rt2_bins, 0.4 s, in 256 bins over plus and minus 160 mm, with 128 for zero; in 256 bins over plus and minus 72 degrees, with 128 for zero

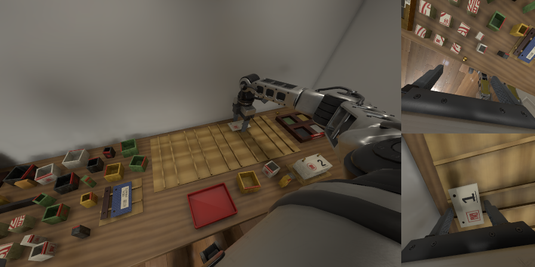R 464 -476 24, 0 0 -100, -97 23 0, 71. L 300 312 154, 0 0 -100, 0 -100 0, 110. Base. Head -31 45. Camera 110 -42 487, 60 -36 -71, -52 -86 0

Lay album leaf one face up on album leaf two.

0 128 128 128 128 128 128 136 128 128 128 128 128 128 0 128 128 128 128 128
